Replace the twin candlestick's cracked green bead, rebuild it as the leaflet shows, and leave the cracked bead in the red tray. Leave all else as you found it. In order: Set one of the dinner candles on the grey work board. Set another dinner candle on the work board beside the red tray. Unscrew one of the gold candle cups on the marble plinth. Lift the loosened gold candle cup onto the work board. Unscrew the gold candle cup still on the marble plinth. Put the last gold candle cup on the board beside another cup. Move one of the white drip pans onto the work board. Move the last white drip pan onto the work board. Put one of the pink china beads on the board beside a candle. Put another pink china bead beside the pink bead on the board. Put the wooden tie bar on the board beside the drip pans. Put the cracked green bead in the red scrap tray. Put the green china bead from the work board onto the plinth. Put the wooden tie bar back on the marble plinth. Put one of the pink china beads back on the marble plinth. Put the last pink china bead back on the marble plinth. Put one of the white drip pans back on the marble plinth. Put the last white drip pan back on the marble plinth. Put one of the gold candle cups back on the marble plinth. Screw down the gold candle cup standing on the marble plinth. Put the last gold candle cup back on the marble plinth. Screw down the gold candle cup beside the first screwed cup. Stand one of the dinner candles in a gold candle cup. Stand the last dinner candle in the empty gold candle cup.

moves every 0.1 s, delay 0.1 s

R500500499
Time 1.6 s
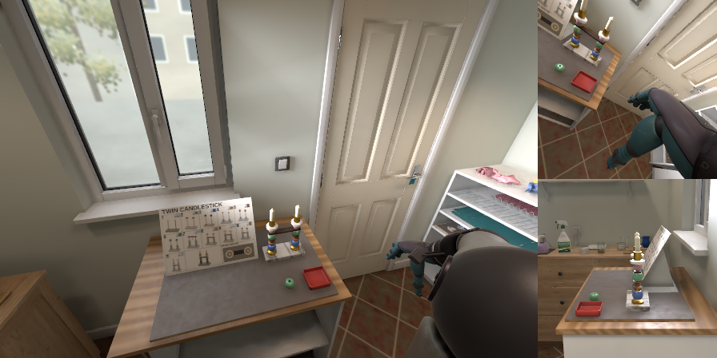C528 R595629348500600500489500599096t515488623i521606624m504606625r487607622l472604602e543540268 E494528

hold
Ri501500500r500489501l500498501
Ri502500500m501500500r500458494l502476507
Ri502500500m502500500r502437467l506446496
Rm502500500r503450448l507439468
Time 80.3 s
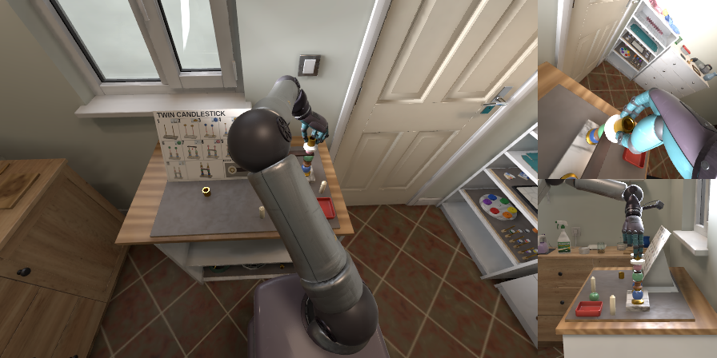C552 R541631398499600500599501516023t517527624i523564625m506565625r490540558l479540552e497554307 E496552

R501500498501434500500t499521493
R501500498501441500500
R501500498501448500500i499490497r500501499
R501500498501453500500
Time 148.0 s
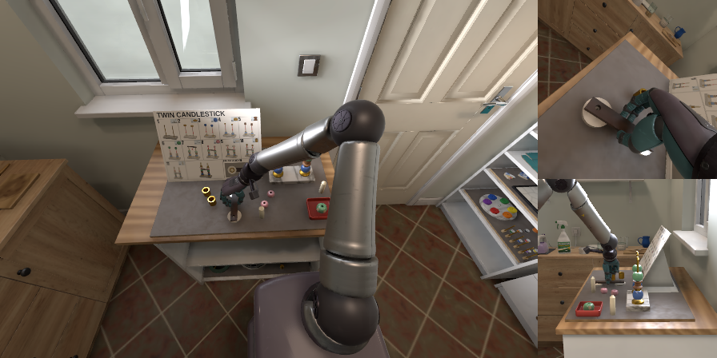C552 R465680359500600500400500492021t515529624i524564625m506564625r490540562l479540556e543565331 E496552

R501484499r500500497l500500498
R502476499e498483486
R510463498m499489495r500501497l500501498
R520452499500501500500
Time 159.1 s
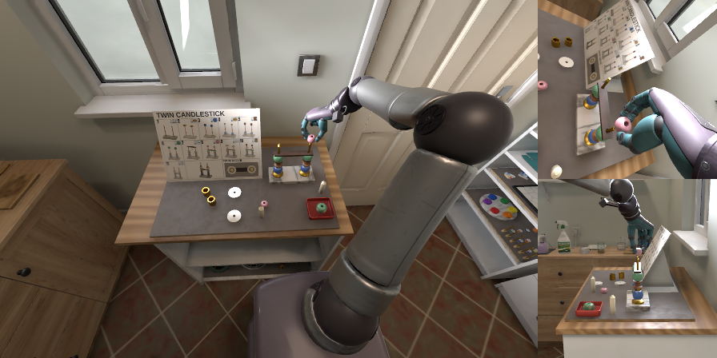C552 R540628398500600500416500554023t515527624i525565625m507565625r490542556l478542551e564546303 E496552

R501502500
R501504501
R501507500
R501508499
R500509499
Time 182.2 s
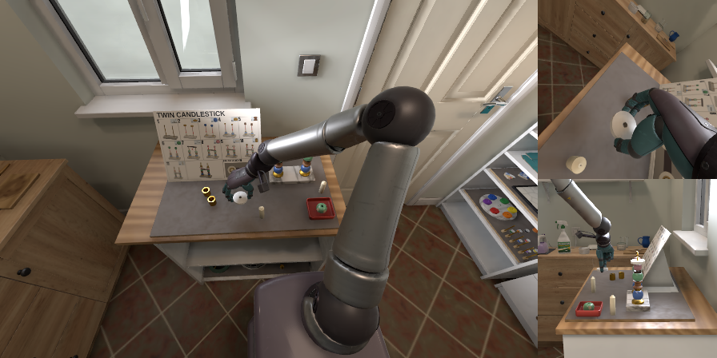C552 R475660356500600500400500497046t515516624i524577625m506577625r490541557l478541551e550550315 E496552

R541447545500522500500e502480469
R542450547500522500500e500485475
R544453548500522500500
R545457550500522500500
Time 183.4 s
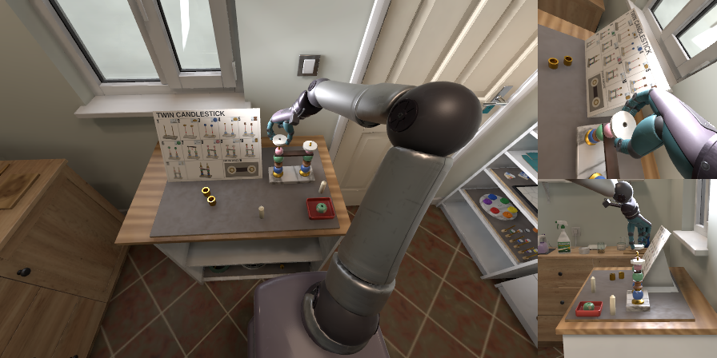C552 R510629397499600500416499554046t515516624i524577625m506577625r490543556l478542551e553543305 E496552

hold
hold
hold
R500500498
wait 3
R500501499
R500503498
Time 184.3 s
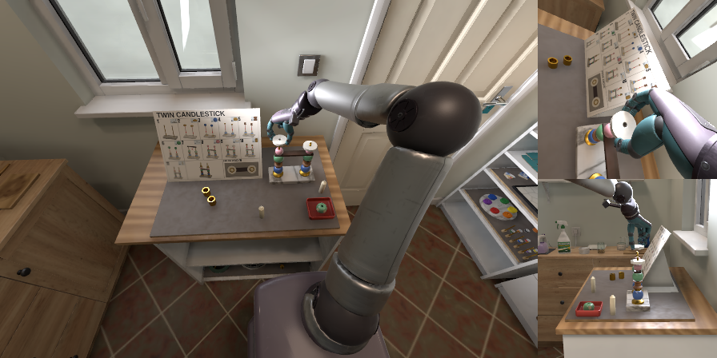C552 R510629397500600500416499554046t515516624i524577625m506577625r490543556l478542551e553543305 E496552

R500506498
R500508498t504529493
R500508499
R500508499
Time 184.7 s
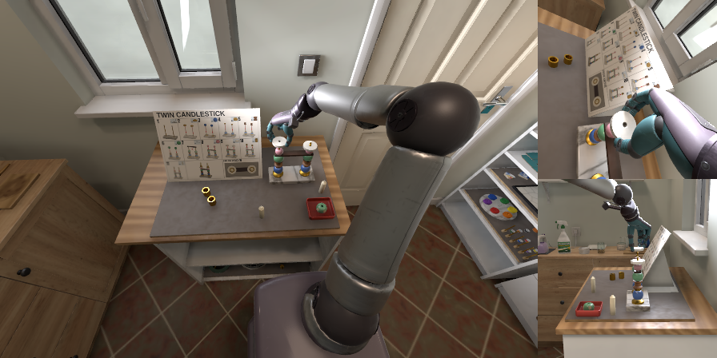C552 R510632396500600500416499554046t516516624i524577625m506577625r490543556l478542551e553544306 E496552

R500508499
R500509499
R501510499
R501511499
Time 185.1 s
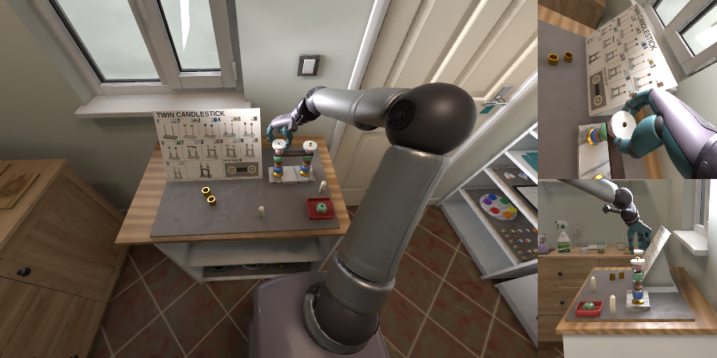C552 R510635396500600501416499554046t516516624i524577625m506577625r490543556l478542551e554545307 E496552

R500509499
R500506499
hold
hold
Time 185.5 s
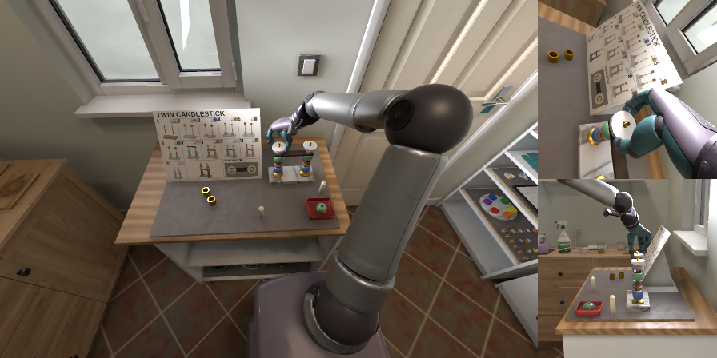C552 R510638396500600500416499554046t516516624i524577625m506577625r490543556l478542551e555546308 E496552

hold
R500497498t501515498i499492499m500493499
R500492498t500499500i500499500m500499500
R500483498t500498500i500502500m500502500
R498476497t500496500i500504500m500504500
R486482487500498500500t500491500i500511500m500510500r500499502l500499501
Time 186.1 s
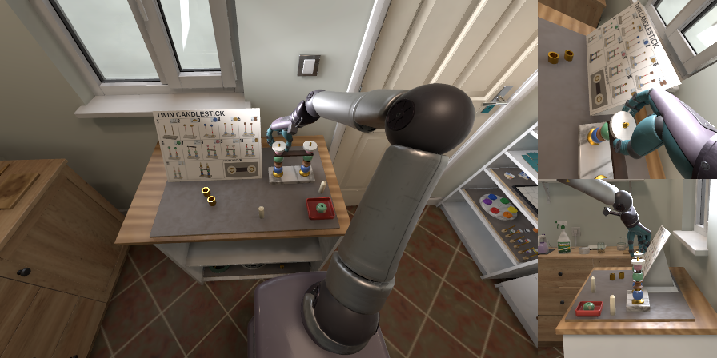C552 R510636396500600500416499554050t516513625i524578626m506578626r490543556l478542551e554545307 E496552

R470496475499494500500i500509500r500500504l501497503
R454512465499488500500t500495500r500499503l500498505
R445523461500483500500t500499500i499501500m500501500r500498506
R441530460500479500500t500501500l500500502
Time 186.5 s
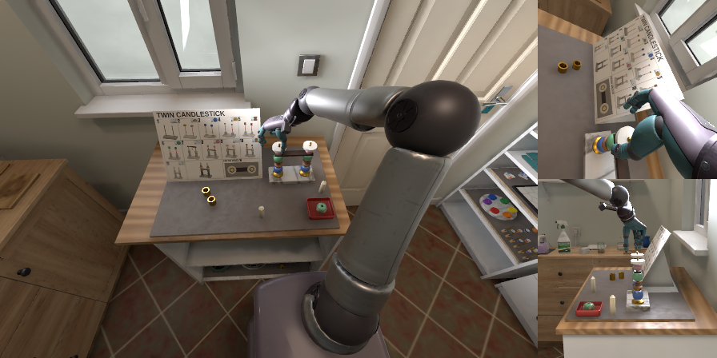C552 R501633390500600500412500548067t515505625i524588626m506587626r490542559l479539554e551543304 E496552

R439533461500477500500t500506500i500495500m500494500r500499506l501500504
R439535463500476500500t500511500i500489500m500488500r500500503l501500504
R438536465500475500500t500511500i500489500m500489500
R438538468500476500500t500504500i500495500m500494500
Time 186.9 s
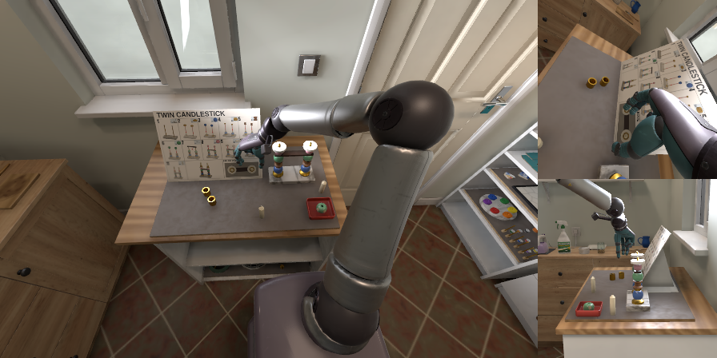C552 R480644377500600500403500524057t515511625i524583626m506582626r490540566l479539559e548546311 E496552

R437539470500476501500t500503500i500496500m500498500
R437541473501477501500t500499500i500499500m500499500
R439541476501478501500t500507499i500495499m500495499r500500499l500500499
R447539481501482500500t499503500i500499500m500499500r500500501l500499500
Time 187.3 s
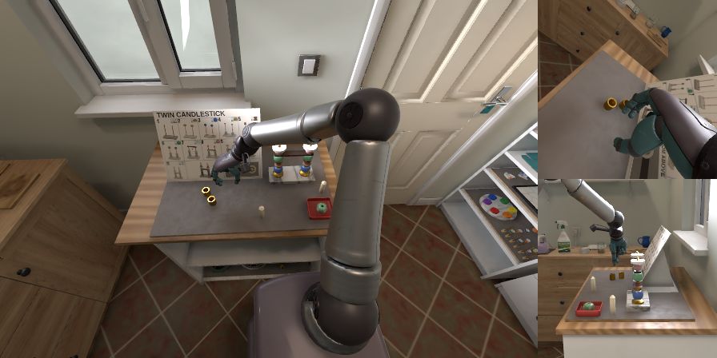C552 R458658367500600500400500495044t516516625i524576626m506575626r490540566l479539560e540556323 E496552

R459534486500488500500t500509499i500496500m500496499r500500499l500500499
R476522492t500499500i500501500m500502500r500500501l500500501
R490511496500497501500t500498500
hold
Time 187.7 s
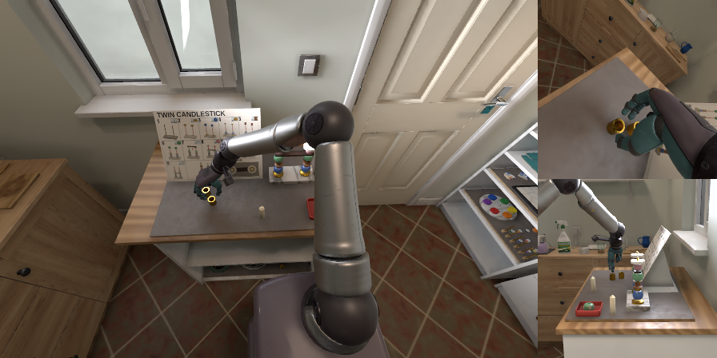C552 R443670361501600500402501478035t515523624i524572625m506572625r490540566l479539559e529567332 E496552

Ri500501500
hold
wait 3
R502498500
hold
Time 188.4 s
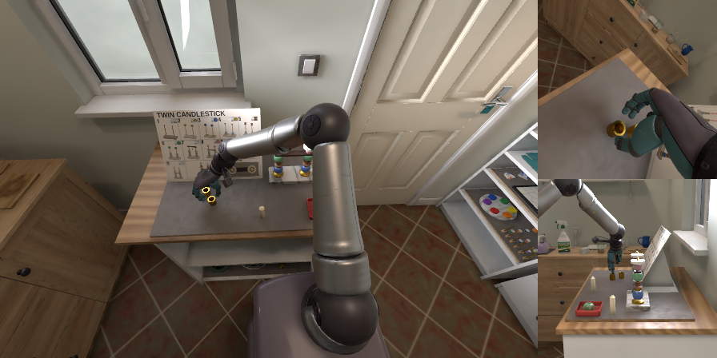C552 R442671361500600500403500477040t515519624i524574625m506574625r490540567l479539560e528568333 E496552

hold
hold
R502505499
R502511499
R502517499e495509506
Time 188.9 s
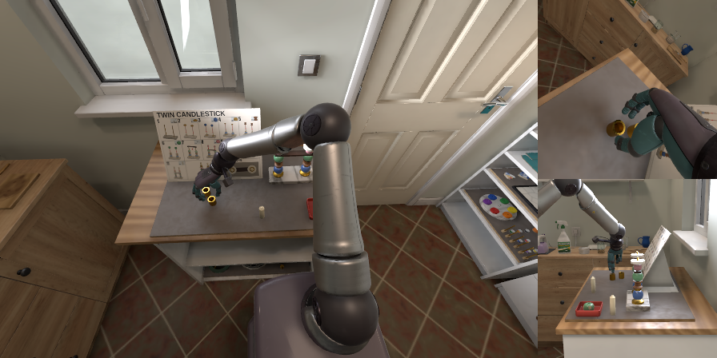C552 R442671362500600500403500477040t515519624i524574625m506574625r490540567l479539560e529568333 E496552

R501519500
R501516499
R501510500t500506500i500495500m500494500
R501505499t500512500i500488500m500488500
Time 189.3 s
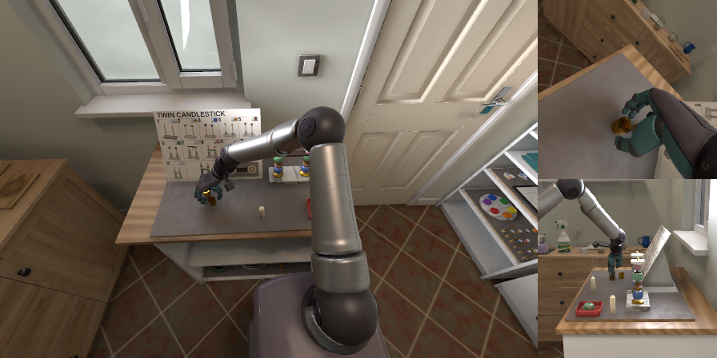C552 R442678362500600500403500477040t515519624i524574625m506574625r490540567l479539560e527571335 E496552

R501502499t500506500i500494500m500495500
Rt500506499i500497499m500498499r500500499l500500499
Rt501514496i499495498m500495497r500500497l501500497
Rt502522493i499491497m500491496
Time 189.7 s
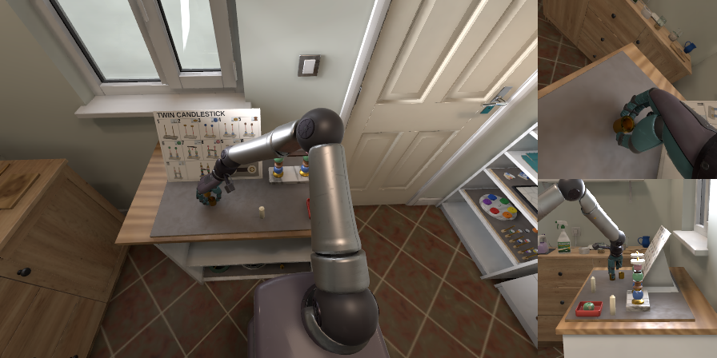C552 R442679362500600500403500477026t515526624i524567625m506567625r490540566l478539560e527572335 E496552

Ri498490498m500491497r500500497l501501497
Rm499490497r500500497l501500497
Ri498489497r500500497l500500498
R501498499r500500497l500500498
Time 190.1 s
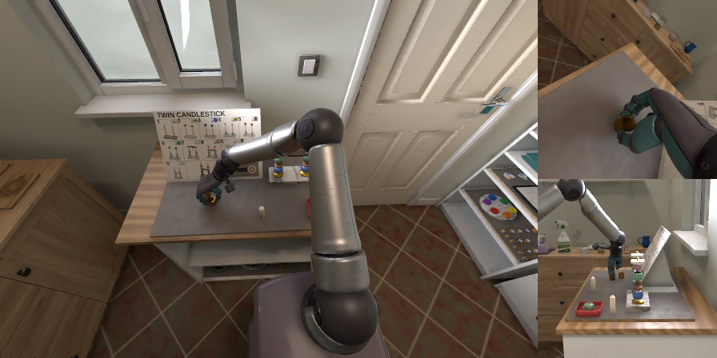C552 R442680362500600500403500477023t515529624i523567625m506567624r490540562l479540556e527572335 E496552

R501495499r500500497l500500498
R501488499
R501480500i499490497r500501497l500501498
R508470502
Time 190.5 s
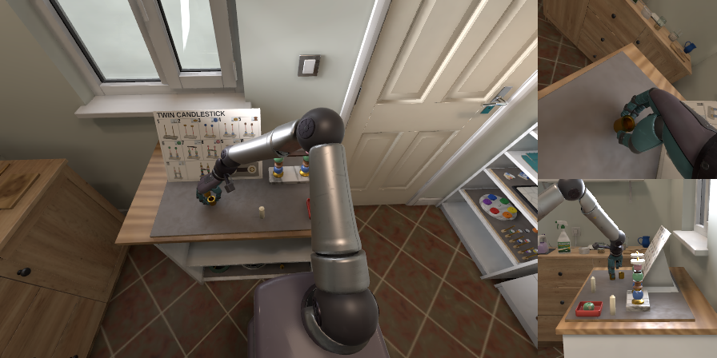C552 R442678361500600500403500477022t515529624i523566625m505566625r490540559l479539553e527572335 E496552

R520461506
R535453512500498500500
R547448516500496500500r499501499l500501499
R556447520500495500500
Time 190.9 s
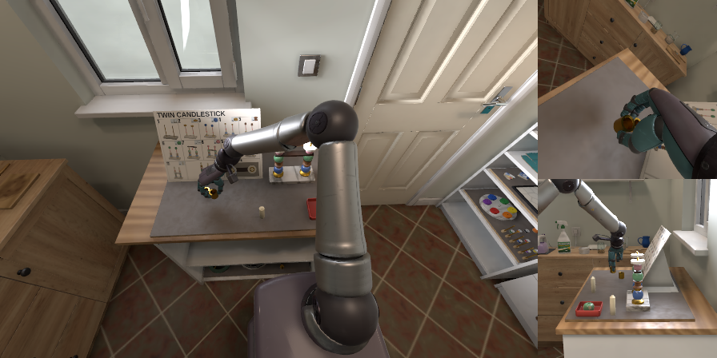C552 R448666364500600500403500476022t515529624i524566625m505566625r490541557l479540552e533564330 E496552

R561448522500494500500
R564451523500493500500r500502499
R566454523500493500500
R568457524500493500500
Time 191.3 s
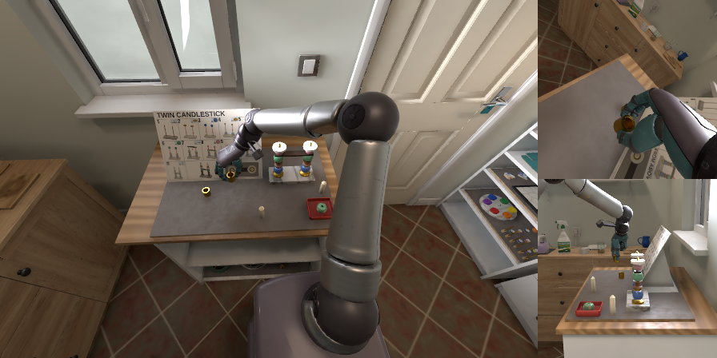C552 R467649371500600500405500470022t515529624i524566625m505566625r490542556l478541551e545557324 E496552

R570460525499493500500
R571463525499493499500
R572467526500493499500
R574471526500493499500
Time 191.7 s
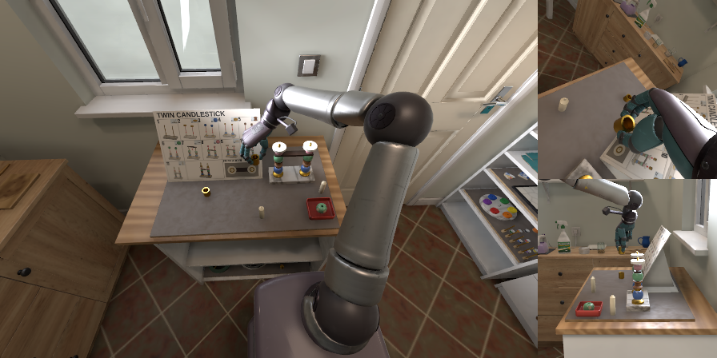C552 R491635380499600500407499462022t515529624i524566625m505566625r490543556l478541551e554555320 E496552

R575475527500493500500
R576481527499493500500
R577487528500493500500
R572495526500495499500
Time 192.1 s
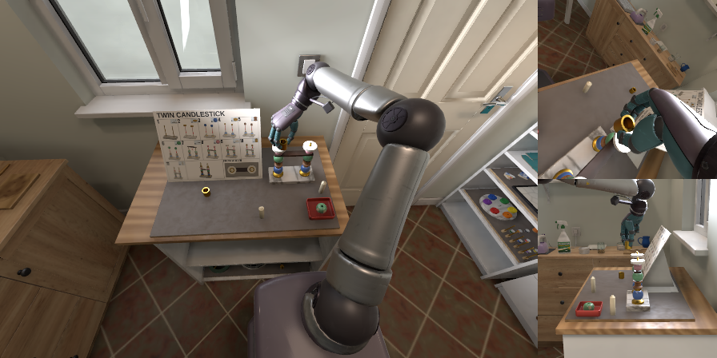C552 R516626389499600500411500455022t515529624i524566625m505566625r490543556l478541551e561559321 E496552

R562503521500496499500
R544507514
R524506507
hold
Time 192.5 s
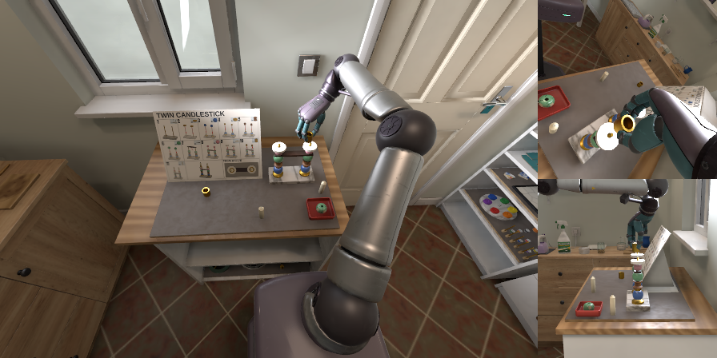C552 R538626397499600500413499450022t515529624i524566625m505566625r490543556l478541551e566568326 E496552

R501500500
hold
hold
hold
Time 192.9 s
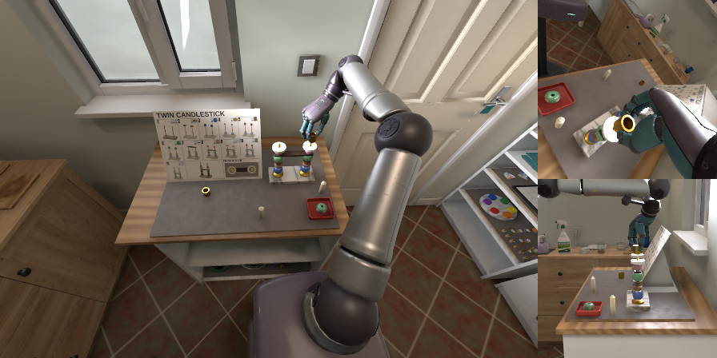C552 R540626398500600500414500450022t515529624i524566625m505566625r490543556l478541551e566570327 E496552

hold
R499499498
hold
R499499498
R499499499
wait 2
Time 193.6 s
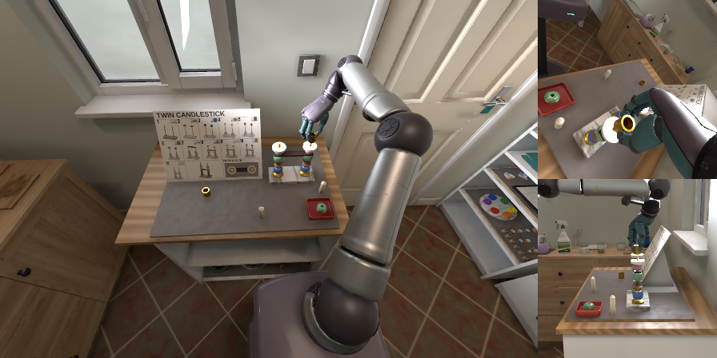C552 R540627398500600500414500450022t515529624i524566625m505566625r490543556l478541551e566570327 E496552

R500502499
R500504499499500500500
R500507499
R500508499
R500509499
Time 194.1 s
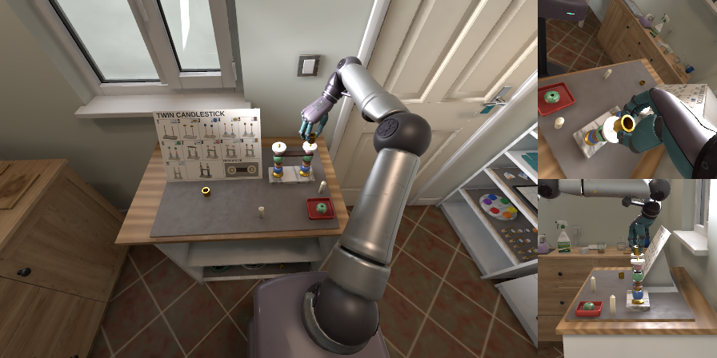C552 R540628398500600499414500450022t515529624i524566625m505566625r490543556l478541551e566570328 E496552

R500508499
R500507499t501520494m501491497
hold
R500502499
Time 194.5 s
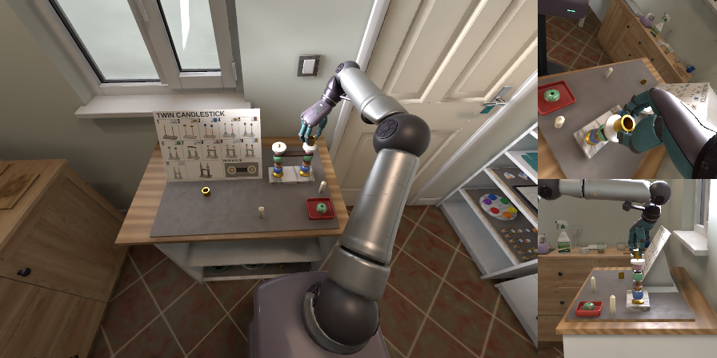C552 R540631398500600499414500450022t515529624i524566625m506566625r490543556l478541551e566571328 E496552

hold
hold
R500501498500507500500
R500501498500516500500t501518494m499492497
R500501498500531500500i498491498m499493498
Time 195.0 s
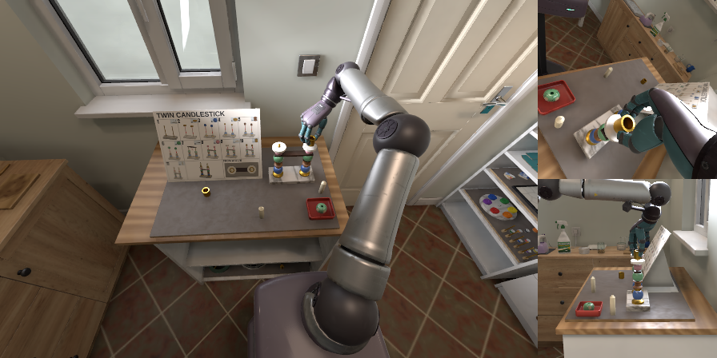C552 R540632398500600499413500451022t515528624i524566625m507566625r490543556l478541551e567571328 E496552

R499501499500543500500i498492498
R499501499500555500500t503517495m500493498
R499501499500562499500
R499501499500566499500
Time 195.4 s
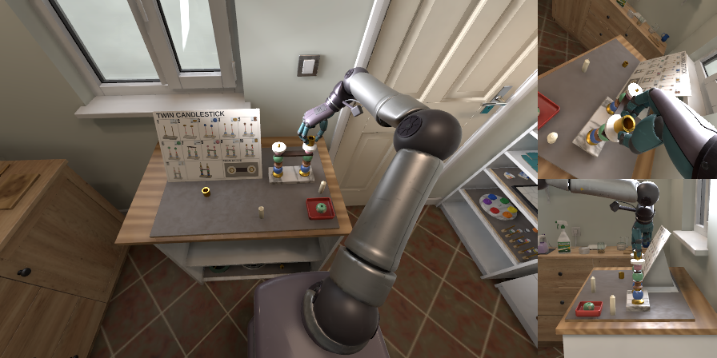C552 R540632398500600499400500494023t514528624i524566625m506566625r490543556l478541551e571561318 E496552

R500501499501568499500
R500501499501568500500
R500502499501567499500
R500502499501561499500
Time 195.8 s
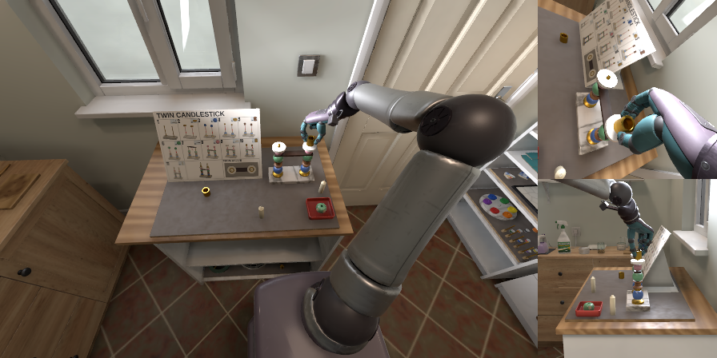C552 R540632398500600499425501566023t514528624i523565625m506565625r490543556l478541551e564545303 E496552

R500502499501554499500
R501502499501548500500
R501502499500544500500
R501502499500543500500
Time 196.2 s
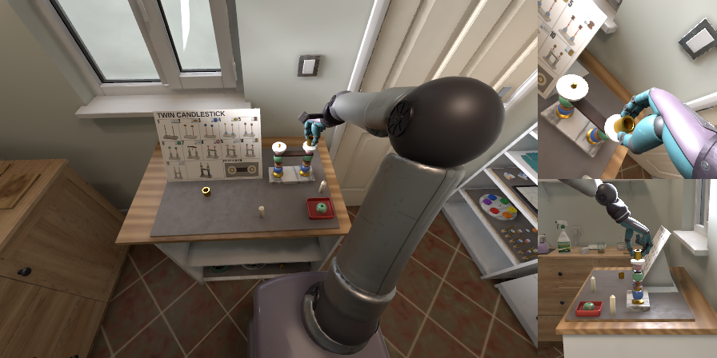C552 R540632398500600499483501598023t513528624i523565625m506565625r490543556l478541551e545537295 E496552

R500502500500542499500
R501502499500545499500
R501502499500549498500t504518495i499493498m500494498
R501501500500553498500
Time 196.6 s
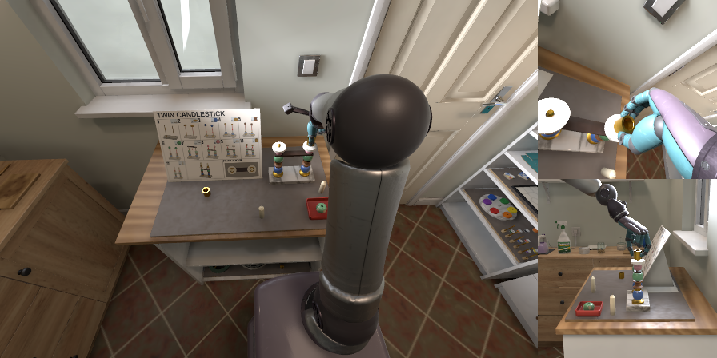C552 R540632398499600499533501595023t513528624i523565625m506566625r490543556l478541551e526537295 E496552

R501501500500559498500e434532521
R501501500500564498500
R501501500500567498500
R501501500499568498500
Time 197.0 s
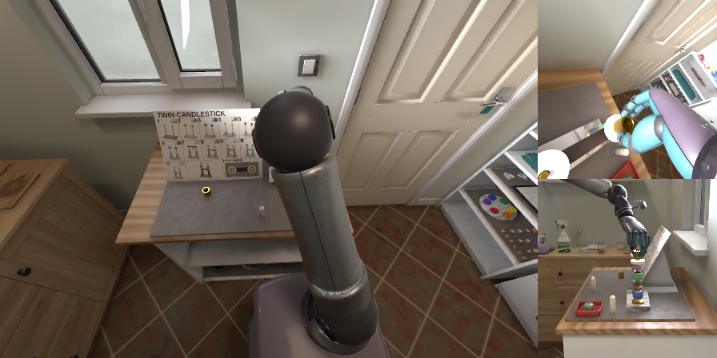C552 R540631399499600500584501554023t514528624i524565625m506565624r490543556l478541551e505545301 E496552

R501501499499568499500
R501501499499566499500
R501501499499561499500
R501502499499545500500t503512497i499496499m500496499
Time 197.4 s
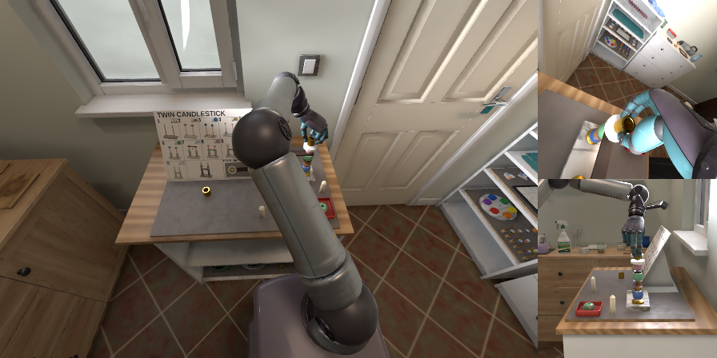C552 R540631398500600500597500477023t513528624i524565625m506566625r490543556l478541551e497562316 E496552

R501501498500512500500t501503500i500499500m500499500
R501500498500478500500t500498500i500501500m500501500
R500500497500452500500t501496500i500504500m500503500
R500500498500438500500i500504500m500504500
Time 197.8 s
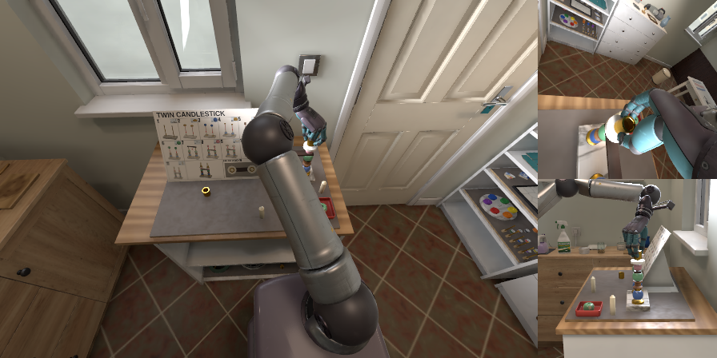C552 R540632398500600500588500453025t513526624i524566625m506567625r490543556l478541551e499567322 E496552

R500499498500432500500t500498500
R500499498500429500500t500498500r500498502l500499501
R500499498500429500500t501498500i500501500m500501500r500499504l500499503
R500500498501431500500i500502500m500501500r500498507l501497504
